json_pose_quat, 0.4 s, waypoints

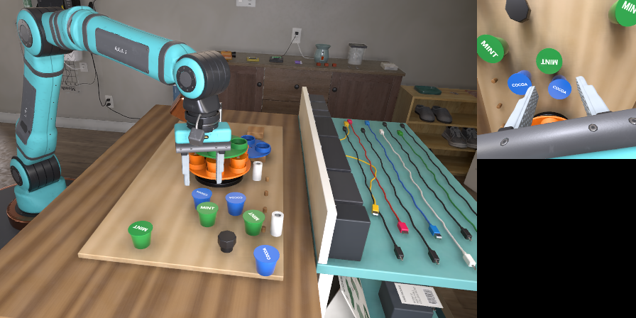R 748 -487 113, 0 0 -100, -98 -21 0, 58. Camera 820 -1137 492, 0 89 -45, 100 2 4
{"arm": {"position": [0.748, -0.487, 0.113], "rotation": [0.001, 0.778, -0.628, 0.000], "gripper": 0.058}}

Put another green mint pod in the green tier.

{"arm": {"position": [0.761, -0.511, 0.086], "rotation": [-0.001, 0.765, -0.644, 0.002]}}
